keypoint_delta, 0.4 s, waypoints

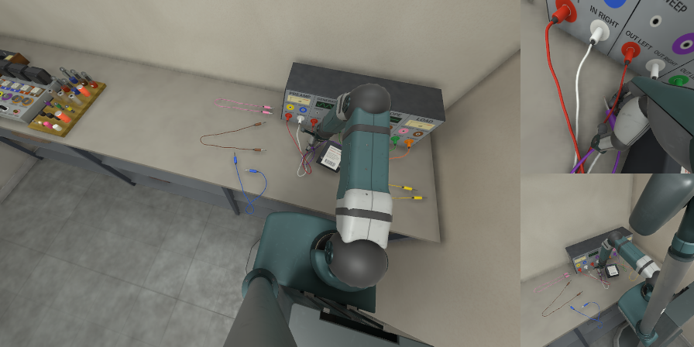R 259 897 564, -26 94 -21, 44 31 84, 23, tips 16 21 107, 16 73 108, 7 43 74. Base. Camera 1756, 0 91 41, 100 0 0

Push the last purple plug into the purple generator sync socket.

R517501509519489465514499473t500500500i500500500m500500500 B500500500
